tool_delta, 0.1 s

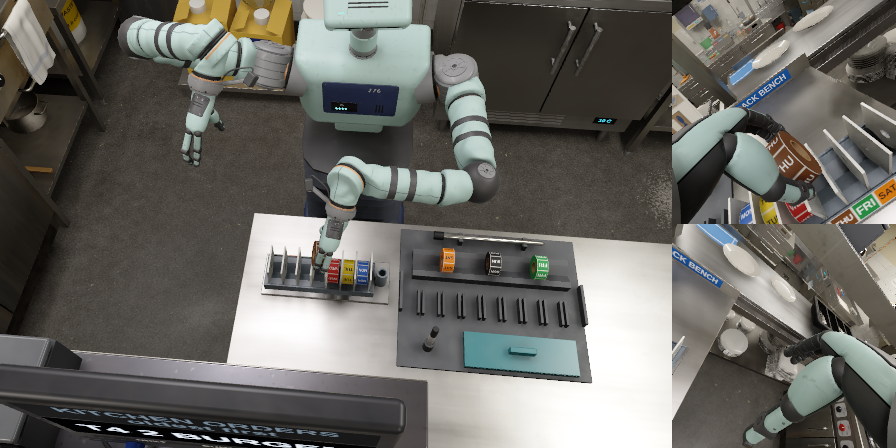R -258 886 697, 0 100 0, -45 0 -89, 81, tips 13 -10 103, 18 89 104, 3 90 105. L -32 1108 558, -24 97 2, 8 0 100, 52, tips 13 -6 105, 20 -71 105, 5 -70 105. Base. Camera 1249, 0 87 50, 100 0 0

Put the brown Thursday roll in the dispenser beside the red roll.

R499500500 L499500501500501502485t501480498i500510500m500511498 B500500500
